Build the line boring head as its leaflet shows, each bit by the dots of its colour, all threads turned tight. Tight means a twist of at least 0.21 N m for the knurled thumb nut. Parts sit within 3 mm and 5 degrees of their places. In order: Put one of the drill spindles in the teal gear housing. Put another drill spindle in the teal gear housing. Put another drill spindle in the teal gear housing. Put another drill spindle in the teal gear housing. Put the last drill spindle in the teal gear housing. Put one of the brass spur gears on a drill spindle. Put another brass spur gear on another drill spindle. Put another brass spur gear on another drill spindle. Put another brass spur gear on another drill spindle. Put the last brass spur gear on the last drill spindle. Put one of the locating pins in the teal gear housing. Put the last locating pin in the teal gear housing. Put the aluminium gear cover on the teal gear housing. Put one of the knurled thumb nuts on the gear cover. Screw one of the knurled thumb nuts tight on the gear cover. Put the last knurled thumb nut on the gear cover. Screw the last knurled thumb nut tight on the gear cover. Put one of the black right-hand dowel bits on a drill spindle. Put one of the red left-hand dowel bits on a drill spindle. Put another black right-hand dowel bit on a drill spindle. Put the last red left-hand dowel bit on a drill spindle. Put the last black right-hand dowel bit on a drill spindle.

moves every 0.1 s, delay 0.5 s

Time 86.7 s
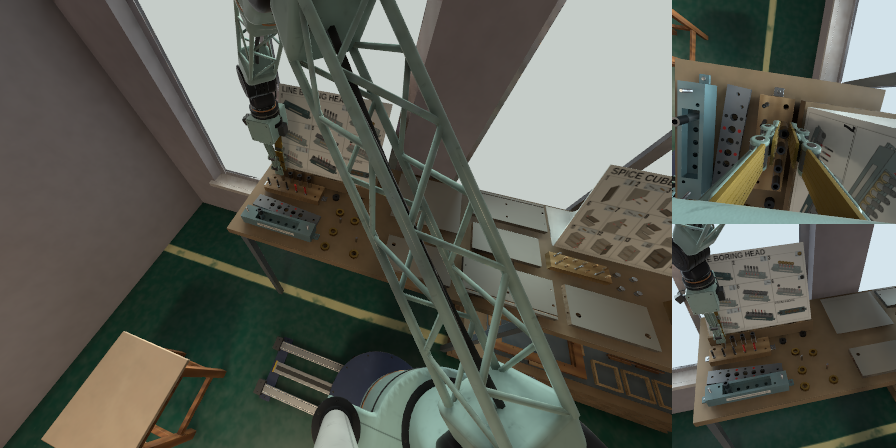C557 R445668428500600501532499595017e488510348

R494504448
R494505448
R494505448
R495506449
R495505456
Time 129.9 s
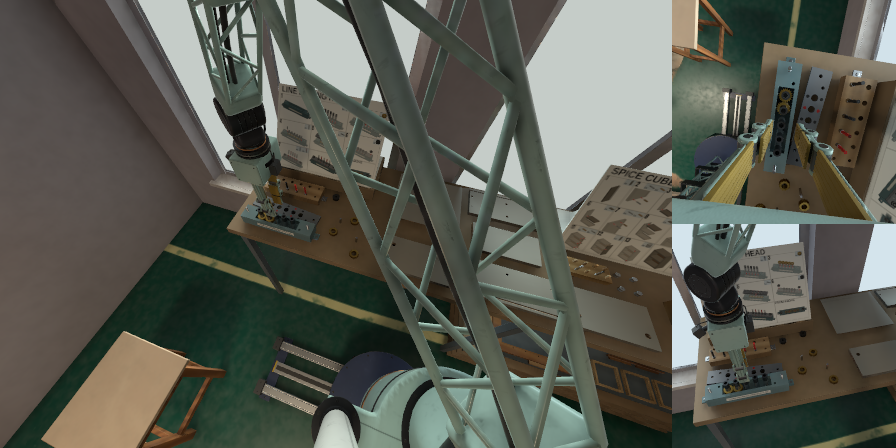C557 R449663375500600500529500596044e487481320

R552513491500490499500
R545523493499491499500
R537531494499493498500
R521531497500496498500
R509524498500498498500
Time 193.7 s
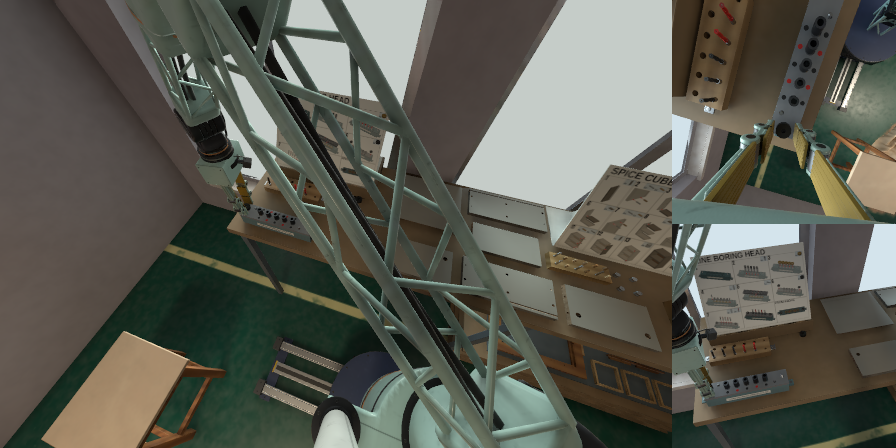C557 R417673384500600500492500400038e468499325

R500500501500461500500
R500500500500460500500
R500500500500460500500
R500500500500460500500
R500500500500461500500
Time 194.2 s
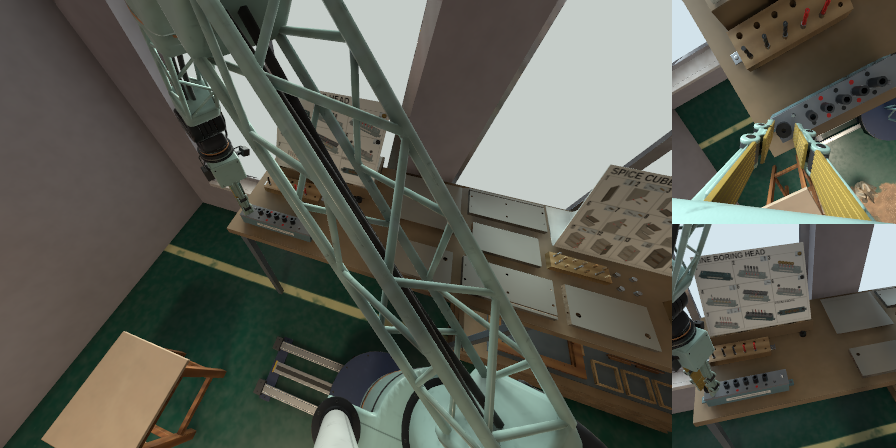C557 R417673384500600500564500423038e468499325

R500500500500461500500
R500500500500461500500
R501500500500460500500
R501500500500460500500
R500500500500461500500
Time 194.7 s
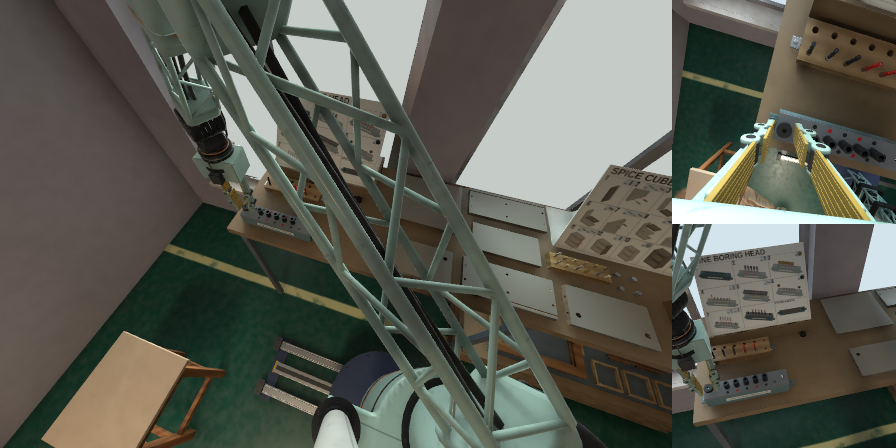C557 R417673384500600500599500489038e468499325

R500500500500461499500
R500500500500461500500
R500500500500461500500
R500500500500460500500
R499500500500460500500
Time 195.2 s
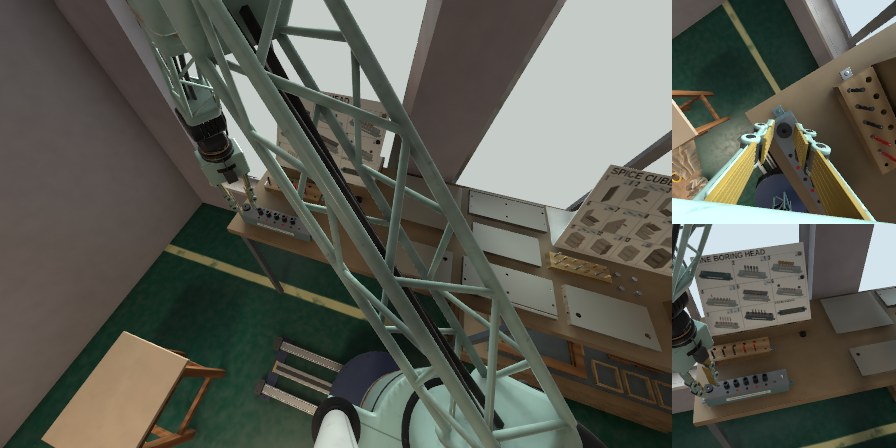C557 R417673384499600500580500560038e469499325

R500500500500460500500
R500500500500461500500
R500500500500461500500
R500500500500461500500
R500500500500461500500
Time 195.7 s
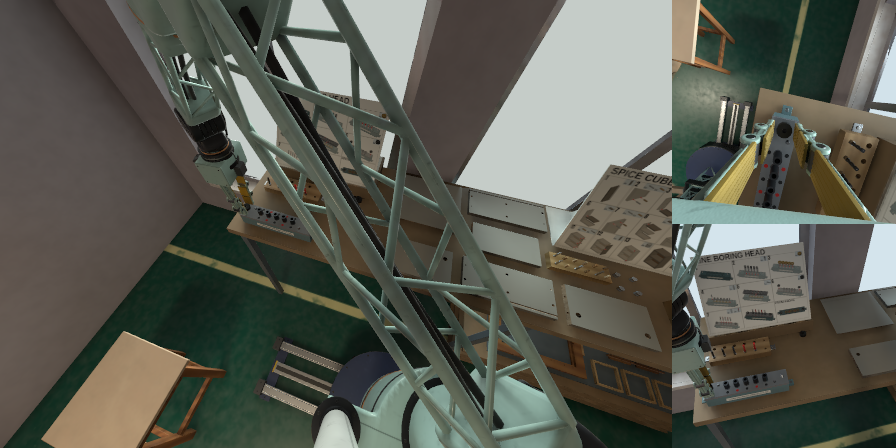C557 R417673384500600500517500599038e468499325

R500500500500460500500
R500500500500460500500
R500500500500460501500
R500500500500461501500
R500500500500461500500
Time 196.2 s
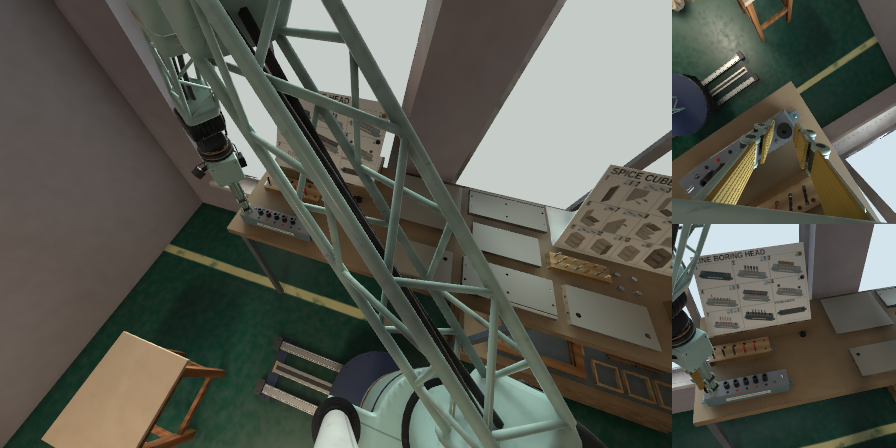C557 R417673384500600500444500583038e468500325

R500500500500461500500
R500500500500460500500
R501500500500462500500
R500500500500476500500
R500500500500492500500
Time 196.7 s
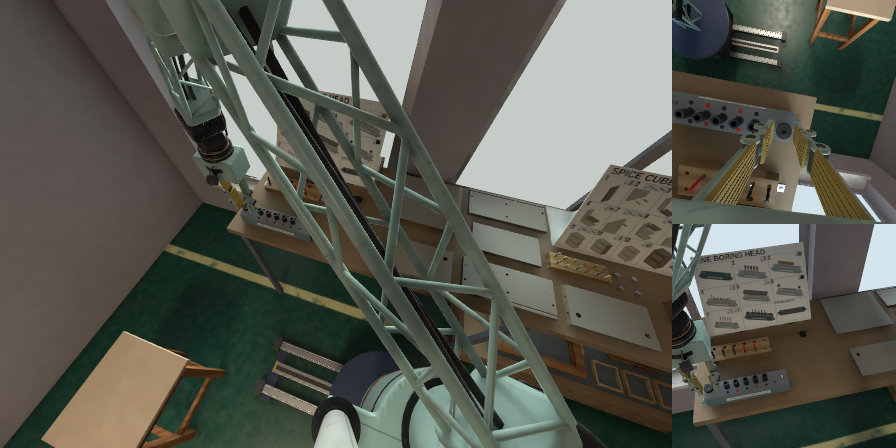C557 R417673384500600500402500521038e468499325

hold
R500500500500500500462
hold
hold
hold
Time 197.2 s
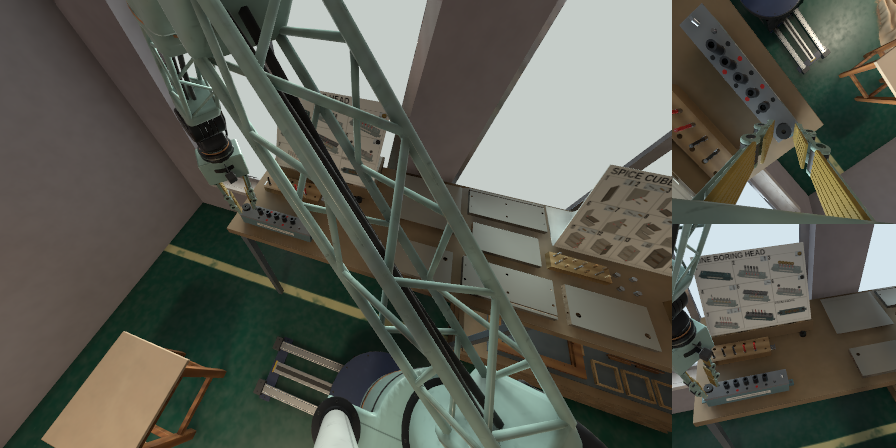C557 R417673384500600500410500456038e468499325

R500500500500502500500
R500500500500516500500
R500500500500531500500
R500500500500538500500
R500500500500540500500
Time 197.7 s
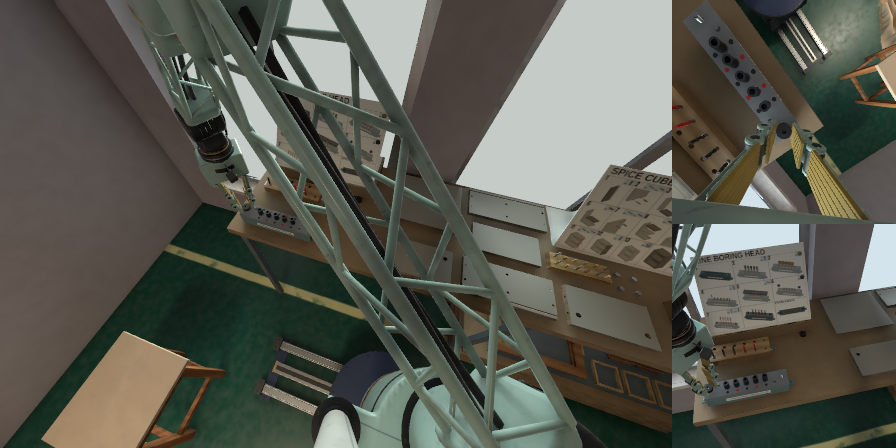C557 R417673384500600500411500455028e468499325

R500500500500540500500
R500500500500539500500
R500500500500539500500
R500500500500540500500
R500500500500540500500
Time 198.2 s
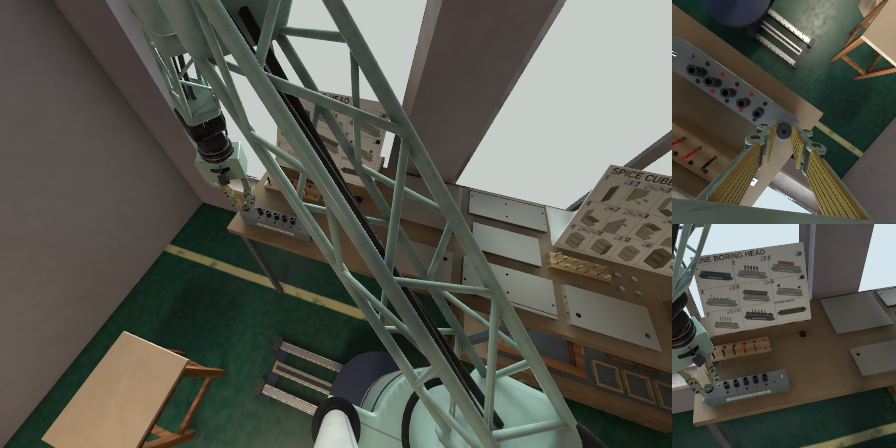C557 R417673384500600500400500493028e468499325

R500500500500540500500
R500500500500539500500
R501500500500539500500
R501500500500540500500
R501500500500540500500
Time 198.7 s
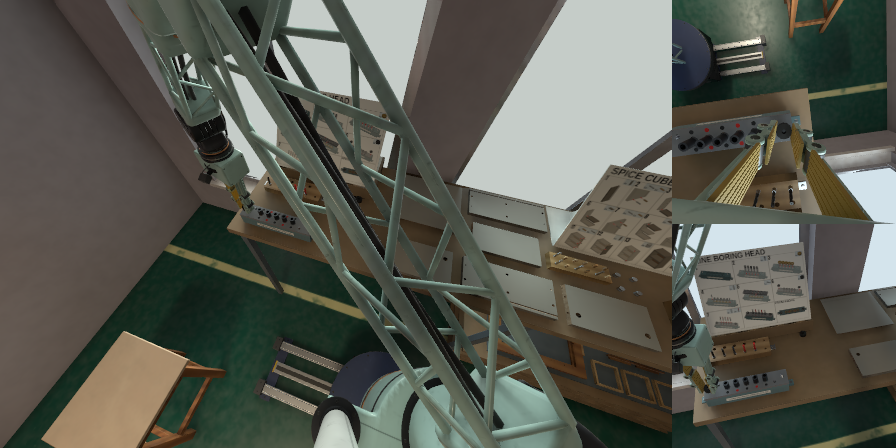C557 R417673384500600500423500564028e468499325

R501500499500540500500
R501500499500540500500
R501500499500539500500
R501500499500539500500
R501500499499540500500
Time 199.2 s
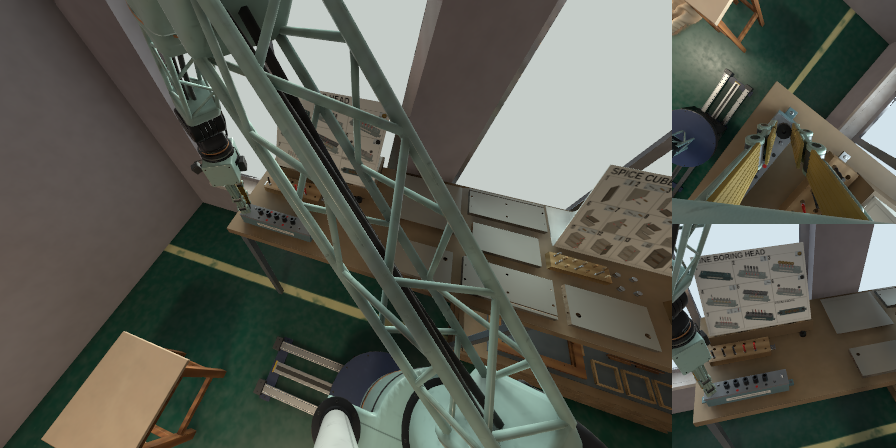C557 R417673384500600500488500599028e468499325

R501500499499540500500
R501500499500539500500
R500500499500539500500
R500500499499540500500
R500500499499540500500
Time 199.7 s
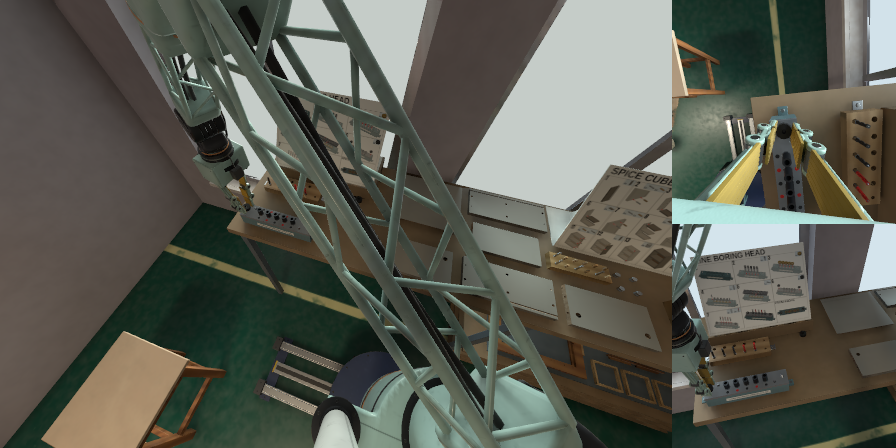C557 R417673384500600501560500580028e468499325

R500500499500539500500
R500499499500539500500
R500499499499539500500
R500499499499540501500
R500499499500540500500
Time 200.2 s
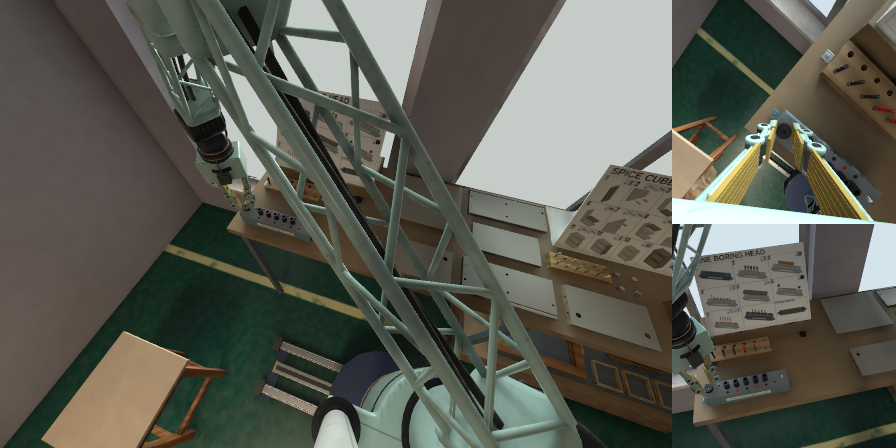C557 R417673384500600500599500516028e468499325

R500499499500539500500
R499499499500539500500
R499499499500540501500
R499499499500540501500
R500499499500539501500
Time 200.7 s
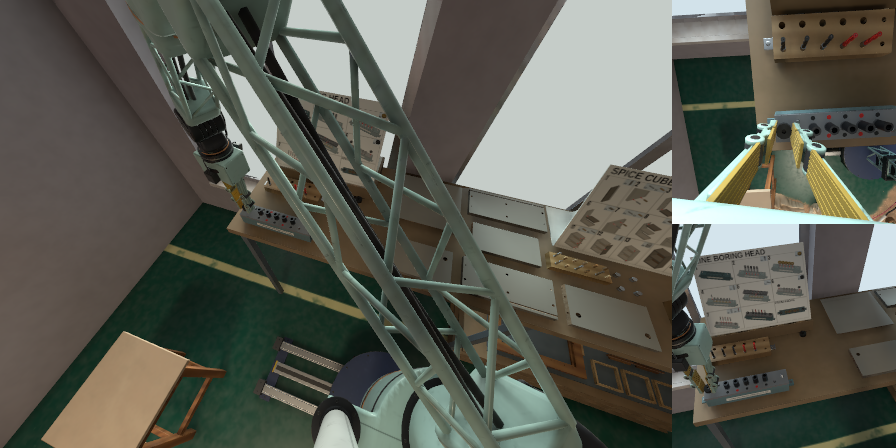C557 R417673384500600500583500444028e468499325

R499499499500539500500
R499499499500540500500
R499499500500539501500
R499499500500536501500
R499499500500521500500
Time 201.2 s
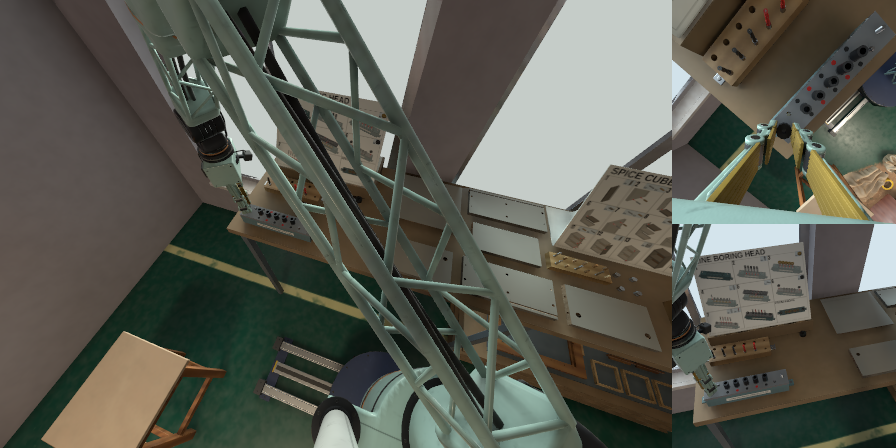C557 R417673384500600500520500402028e468500325

hold
R499499500500500501500
hold
hold
R499499500500500500510
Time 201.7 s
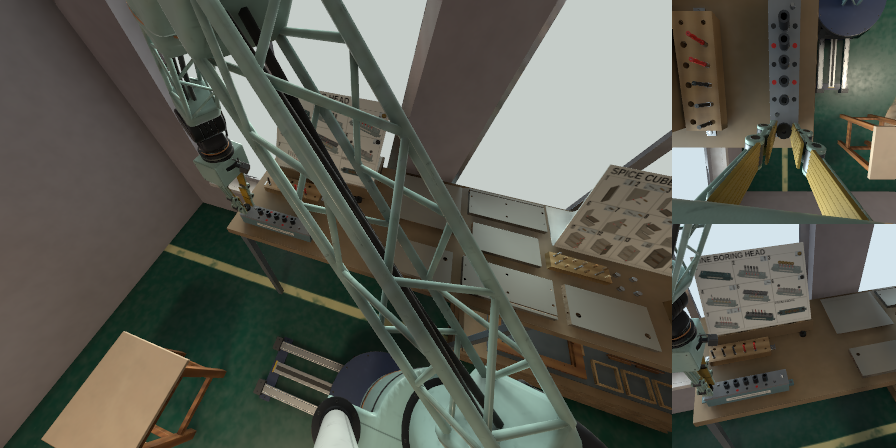C557 R417673384500600500449500414028e468500325

hold
hold
hold
R501500500500496500500
R500500500500481500500
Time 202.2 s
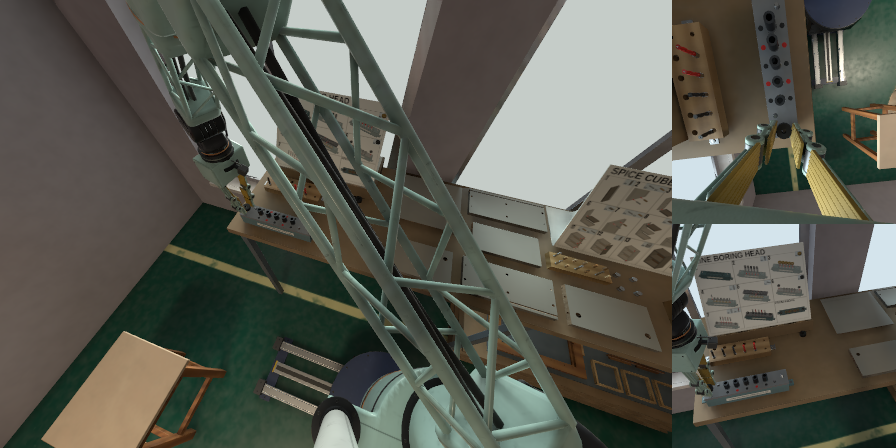C557 R417673384500600500444500417028e468500325

R500500500500466500500
R500500500500461500500
R500500500500460500500
R500500500500460500500
R500500500500461500500
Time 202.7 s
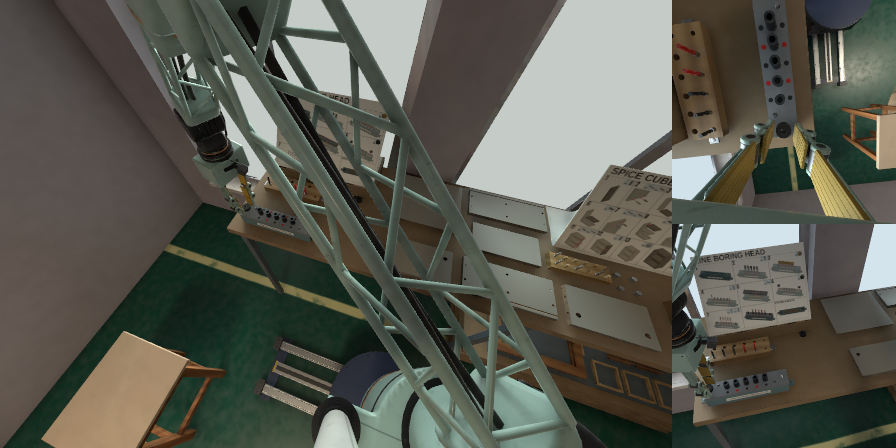C557 R417673384500600500446500416039e468499325

R500500500500461500500
R500500500500460500500
R500500500500460500500
R500500500500461500500
R500500500500461500500
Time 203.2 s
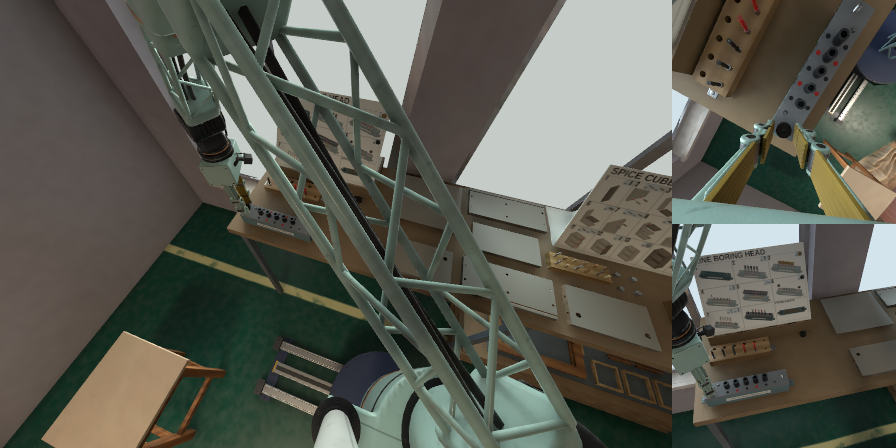C557 R417673384500600500514500401038e468499325

R500500500500460500500
R500500500500460500500
R500500500500461500500
R500500500500461499500
R500500500500460499500
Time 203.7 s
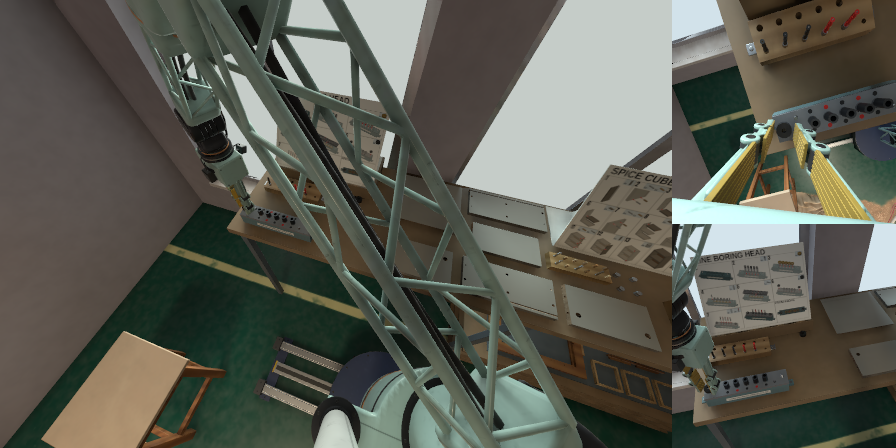C557 R417673384500600500578501438038e468499325

R500500500500460500500
R500500500500461500500
R500500500500461500500
R500501500500461500500
R501500500500461500500
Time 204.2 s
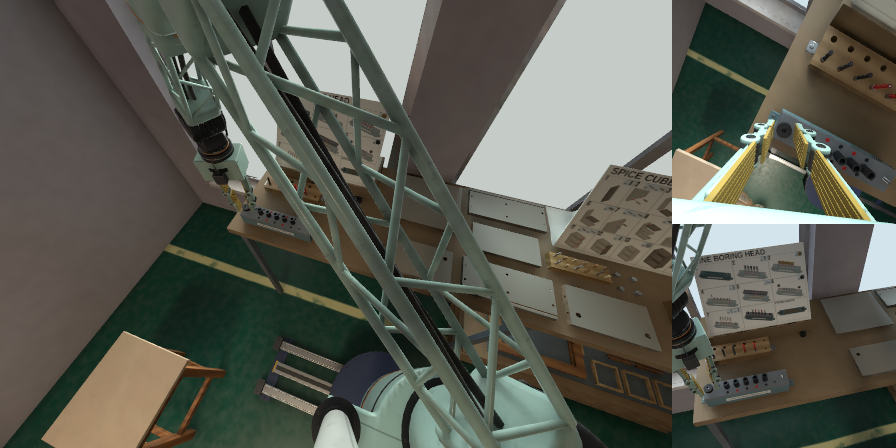C557 R417673384500600500600500509038e468499325

R500500500500460500500
R500500500500460500500
R500500500500460500500
R500500500500461500500
R500500500500461500500
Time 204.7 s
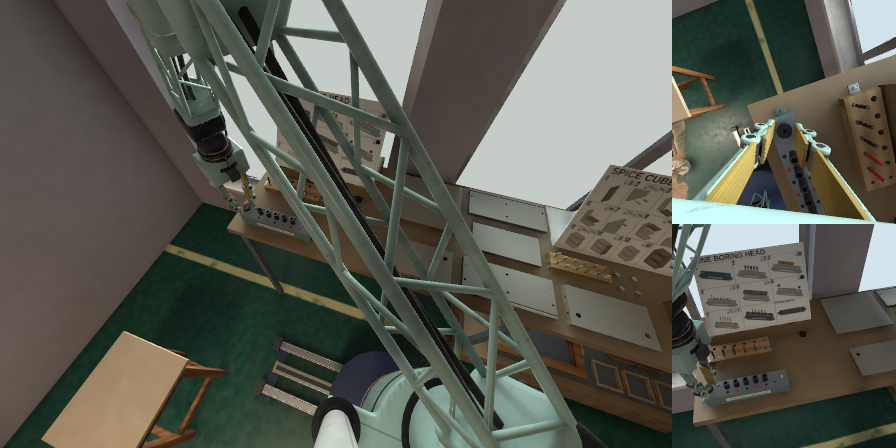C557 R417673384500600500566500575039e468499325

R500500500500461500500
R500500500500460500500
R500500500500460500500
R500500500500461500500
R500500500500461500500
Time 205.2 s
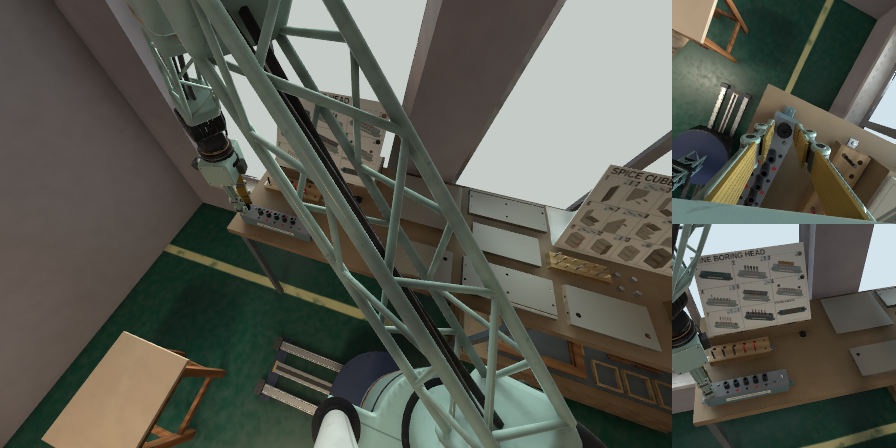C557 R417673384500600500495500600038e468499325

R500500500500460500500
R500500500500460500500
R500500500500461500500
R500500500500461500500
R500500500500461500500
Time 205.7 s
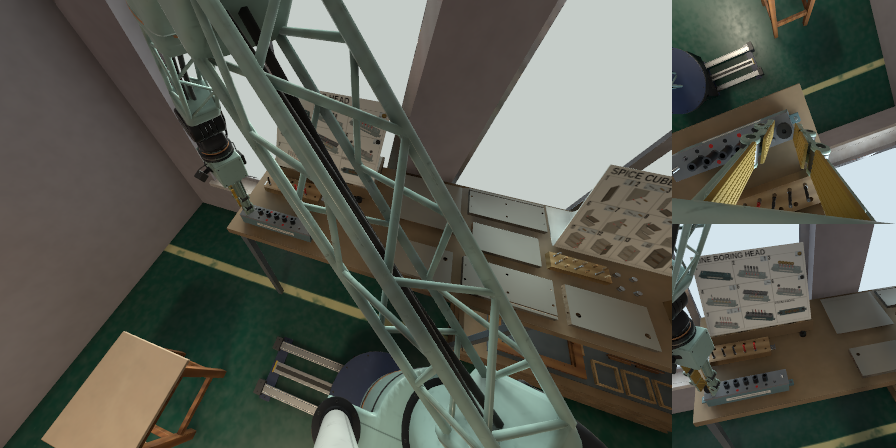C557 R417673384500600500428500569038e468499325

R500500500500460500500
R500500500500467500500
R500500500500482500500
hold
hold
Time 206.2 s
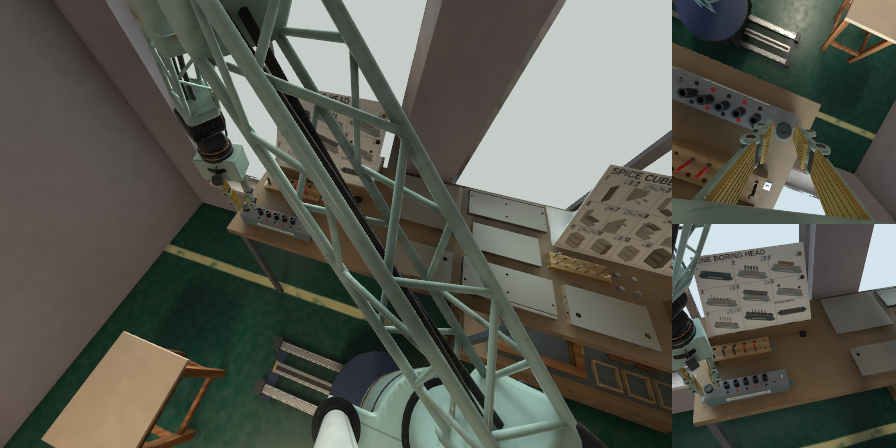C557 R417673384500600500400500500038e468499325

R500500500500501500462
hold
hold
hold
hold
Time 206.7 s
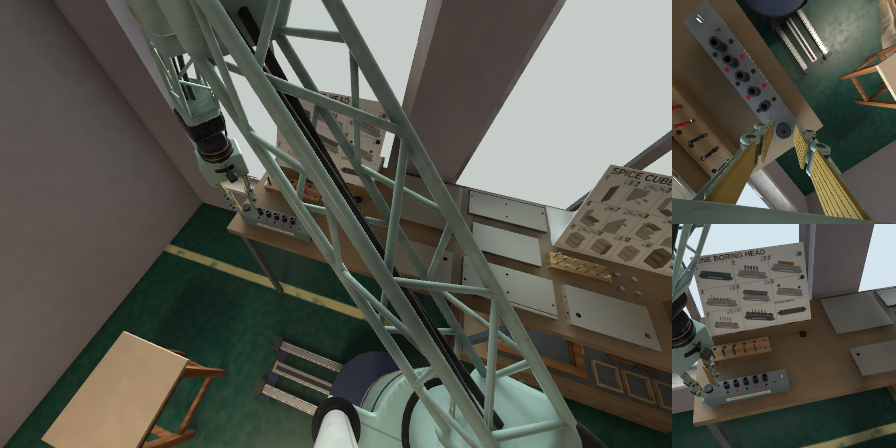C557 R417673384500600500411500455038e468499325

hold
R500500500500506500500
R500500500500522500500
R500500500500535500500
R500500500500540500500
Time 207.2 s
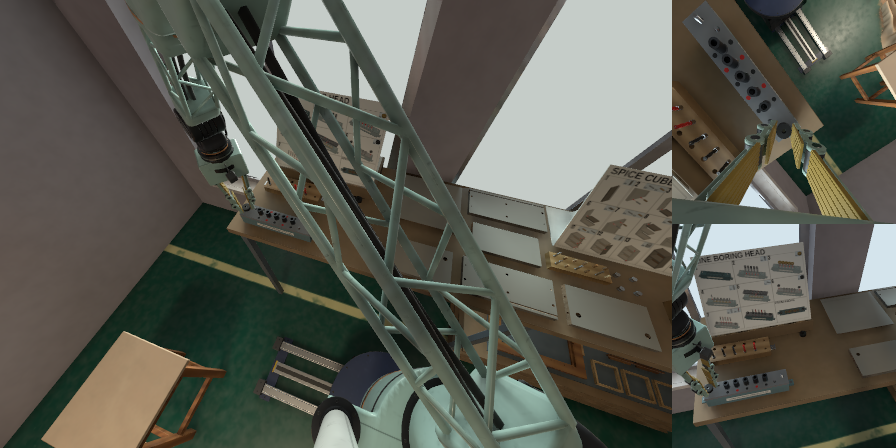C557 R417673384500600500410500455028e468499325

R500500500500540500500
R500500500500539500500
R500500500500539500500
R500500500500540500500
R500500500500540500500
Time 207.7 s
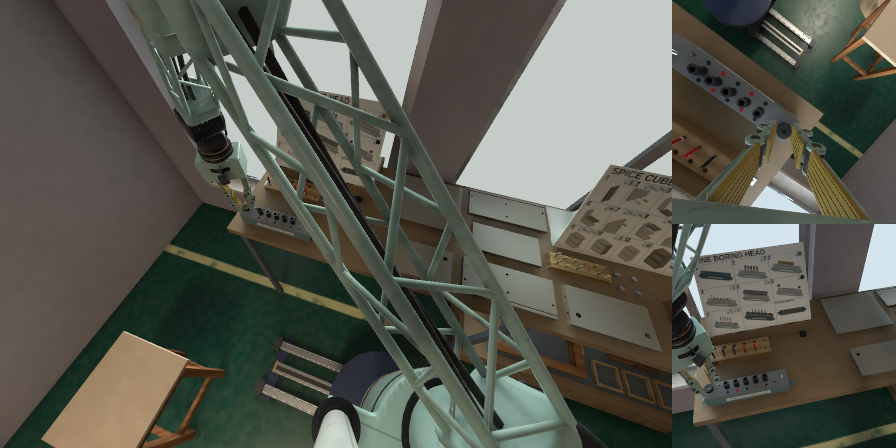C557 R417673384500600500400500492028e468499325

R500500500500540500500
R500500500500539500500
R500500500500539500500
R501500500500540500500
R501500500500540500500
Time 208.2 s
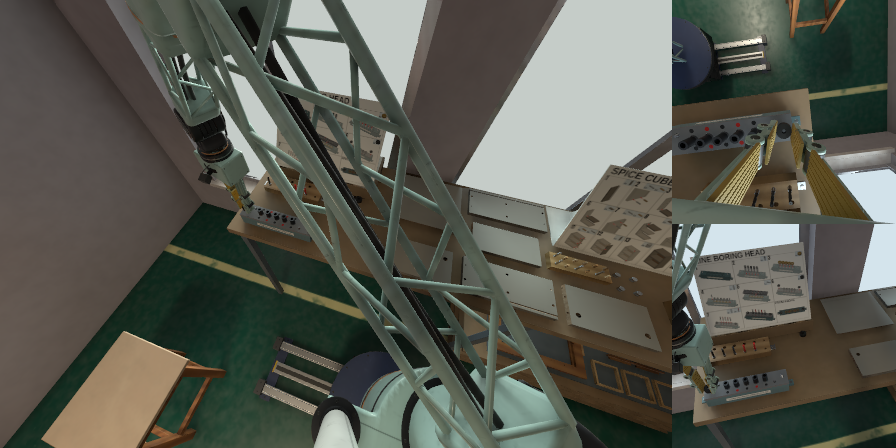C557 R417673384500600500422500563028e468499325

R501500500500540500500
R500500499500539500500
R500500499500539500500
R501500499500540500500
R501500499500540500500
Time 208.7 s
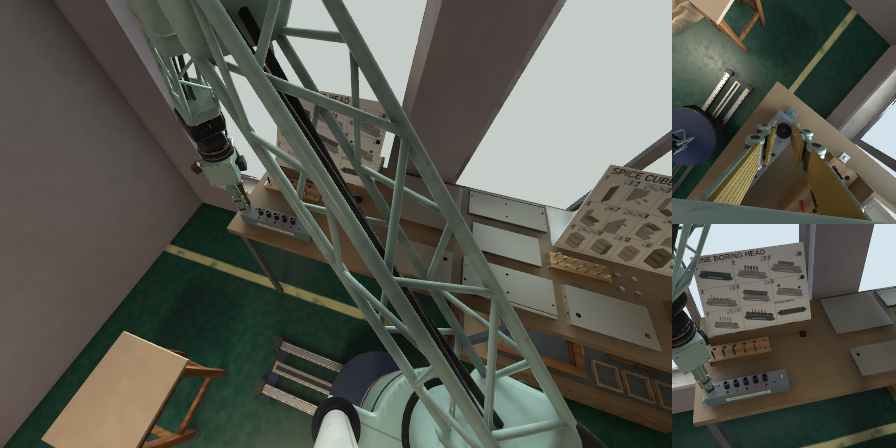C557 R417673384500600500487500599028e468499325

R501500499500539500500
R500500499500539500500
R500500499499540500500
R500500499499540500500
R500500499500540500500
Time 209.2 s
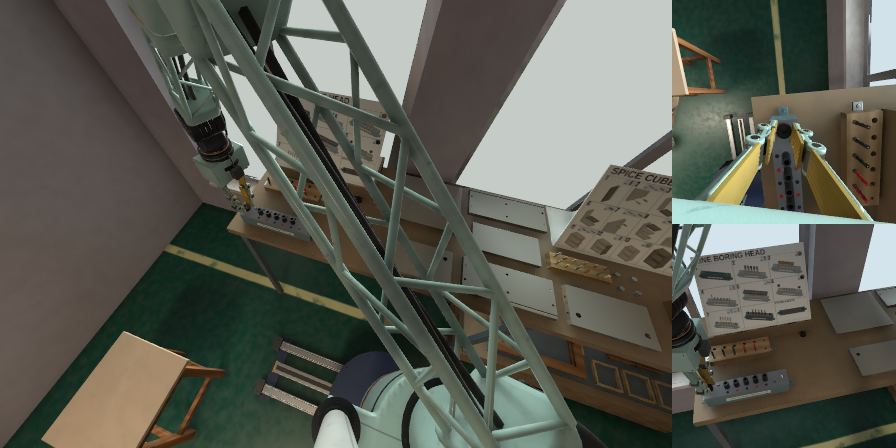C557 R417673384500600500559500581028e468499325

R500500499500539500500
R500500499499539500500
R500500499499540500500
R500500499500540500500
R500500499500540500500
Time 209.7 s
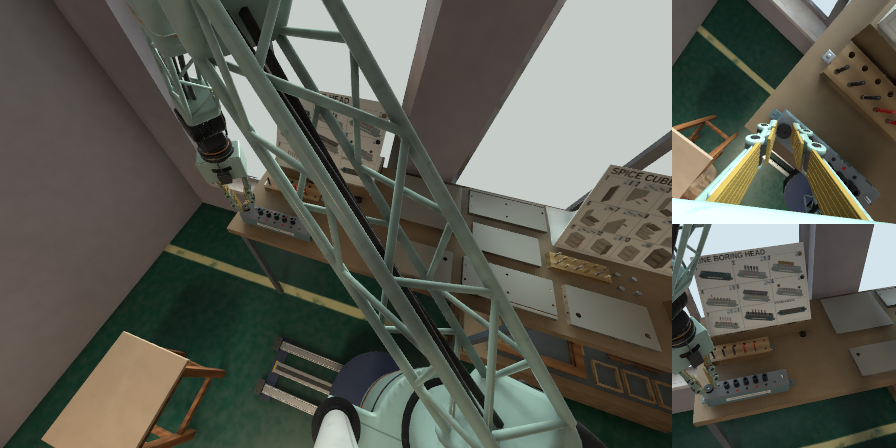C557 R417673384500600500598500517028e468500325

R500500499500539500500
R500500499500539501500
R499499499500539501500
R499499499500539501500
R499499499500540500500
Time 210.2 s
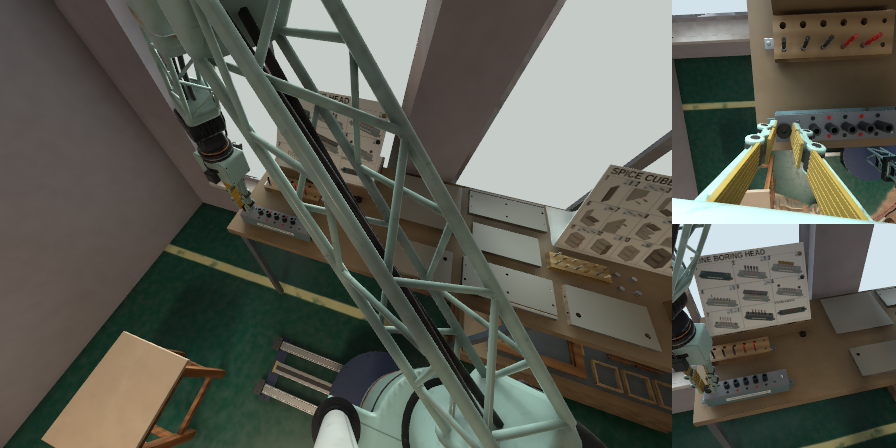C557 R417673384500600501583500444028e468500325

R499499499500540500500
R499499499500540501500
R499499500500539501500
R499499500500539500500
R499499500500531500500
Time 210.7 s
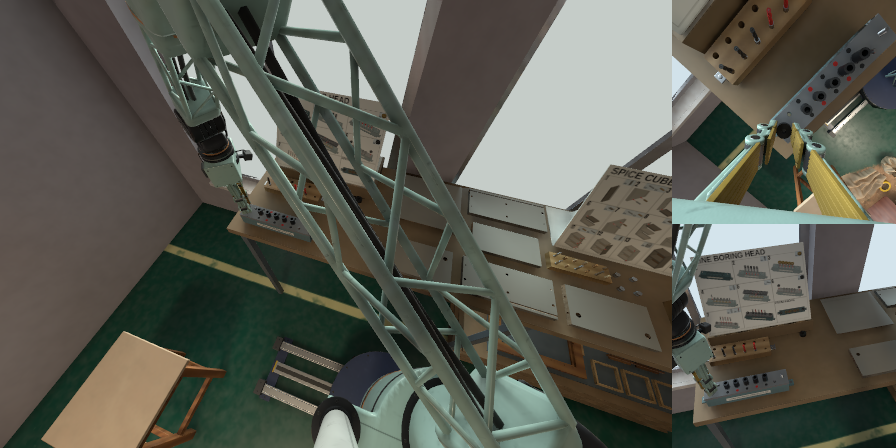C557 R417673384500600500523500403028e468499325

R499499500500515501500
hold
hold
R499499500500499500510
hold
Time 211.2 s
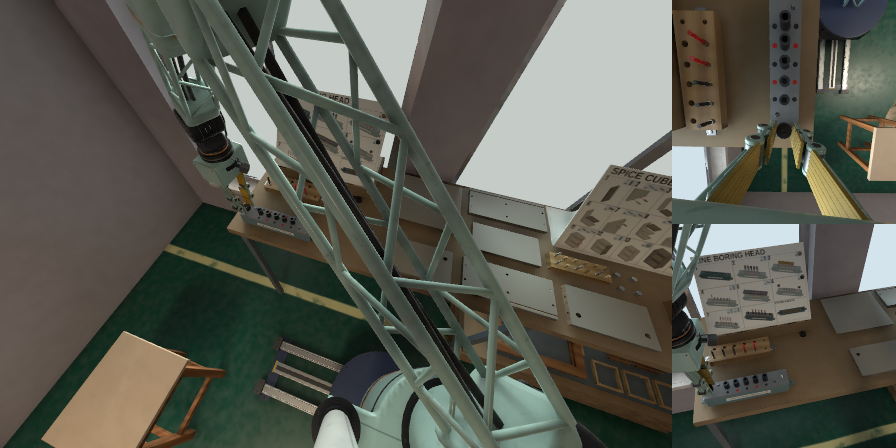C557 R418673384501600500450501413028e468500325

hold
hold
hold
hold
R500500500500497500500
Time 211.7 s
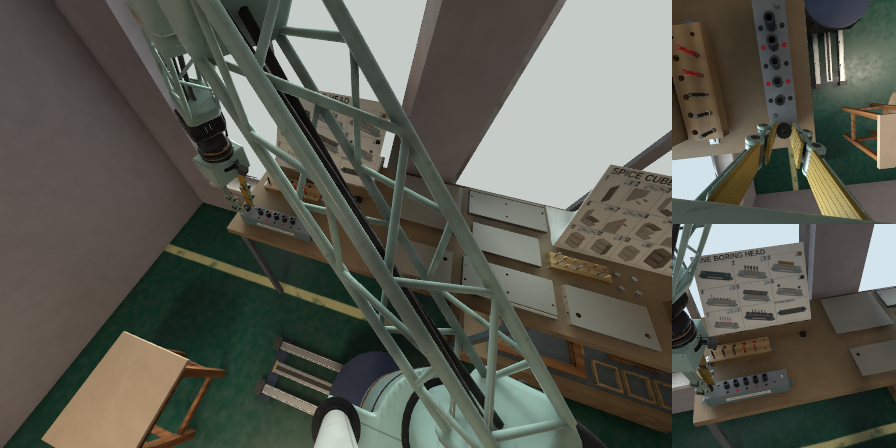C557 R417673384500600500445500417028e468499325

R500500500500483500500
R500500500500468500500
R501500500500462500500
R501500500500460500500
R500500500500460500500
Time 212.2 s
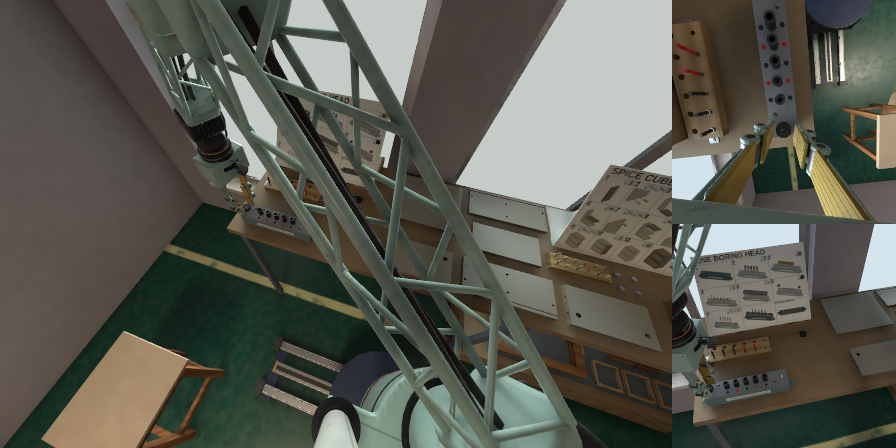C557 R417673384500600500445500416039e468499325

R500500500500460500500
R500500500500461499500
R500500500500461499500
R499500500500460500500
R500500500500461500500
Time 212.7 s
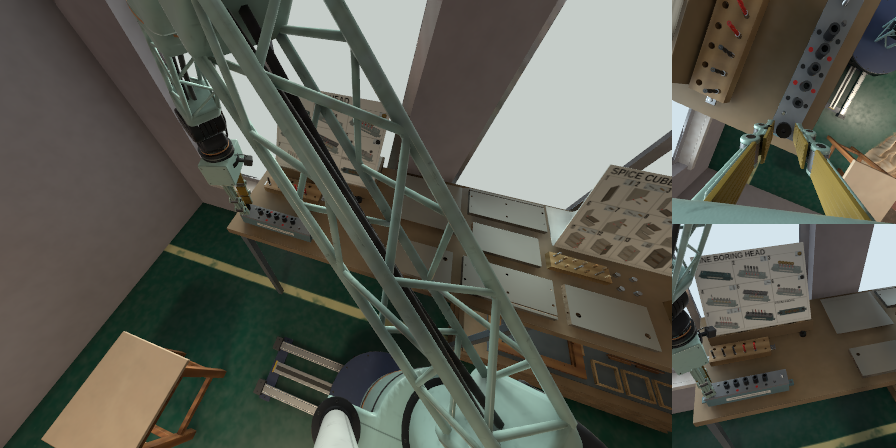C557 R417673384500600500505500400038e468499325

R500500500500461500500
R500500500500461500500
R500500500500460500500
R500500500500460500500
R500500500500460500500
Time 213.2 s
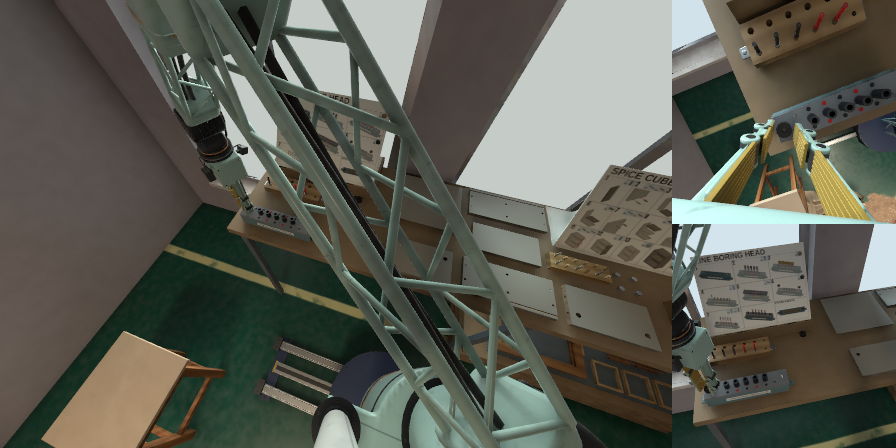C557 R417673384500600500573500431038e468499325

R500500500500461500500
R500500500500461500500
R500500500500460500500
R500500500500461500500
R500500500500461500500
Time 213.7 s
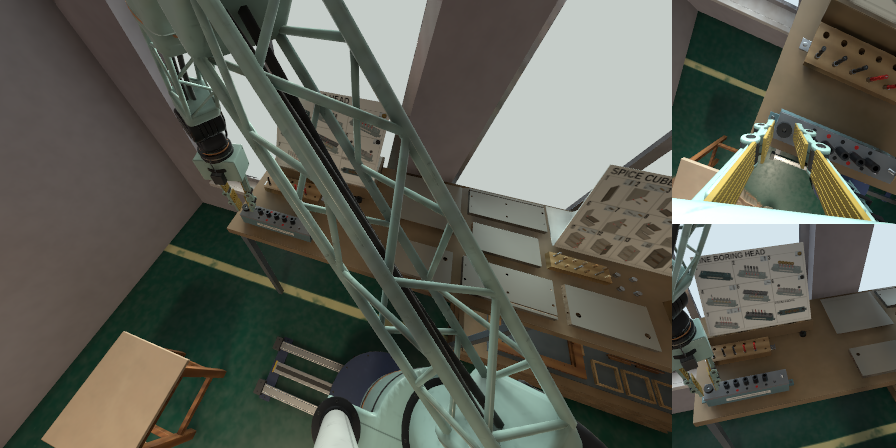C557 R417673384500600500600500500038e468499325

R500500500500460499500
R500500500500460499500
R500500500500461500500
R501500500500461500500
R500500500500461500500
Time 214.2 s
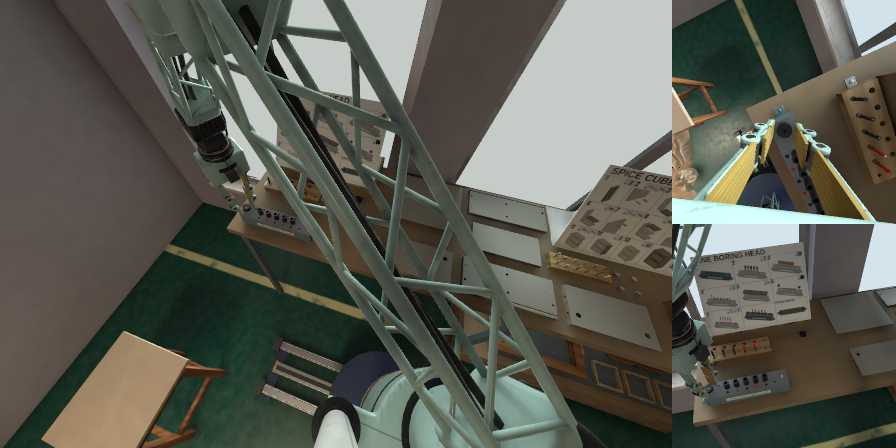C557 R417673384499600500572500569038e468499325

R500500500500461500500
R500500500500460500500
R500500500500460500500
R500500500500461500500
R500500500500461500500
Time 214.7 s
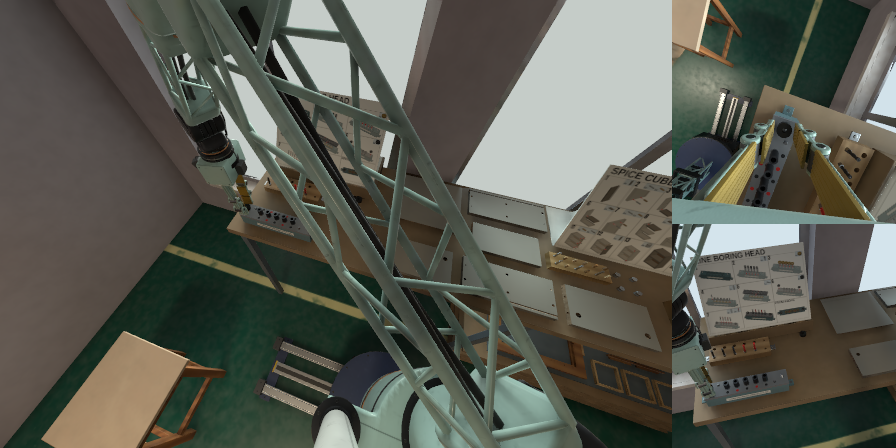C557 R417673384500600500505500600038e468499325

R500500500500461500500
R500500500500460500500
R500500500500460500500
R500500500500461500500
R500500500500461500500
